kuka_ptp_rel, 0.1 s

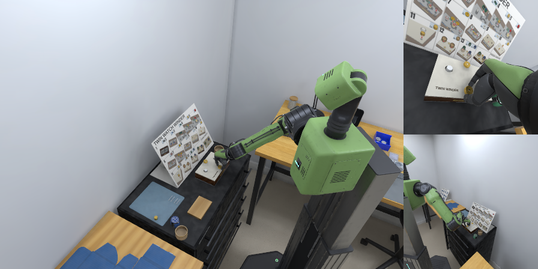R joints -31 45 109 -69 89, 296 -451 950, -1 -1 -100, 46 -89 1, 14, tips 15 26 124, 15 65 126, 7 44 69, -10 42 61. Torso joints 926. Base. Camera 602 623 2147, -14 -74 -66, -99 17 2

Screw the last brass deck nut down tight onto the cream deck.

GRIP(14.9)
SET_thumb({thumb_x -5.3, thumb_y 1.8, thumb_z 0.0})
SET_index({index_x 5.0, index_y -1.4, index_z 0.0})
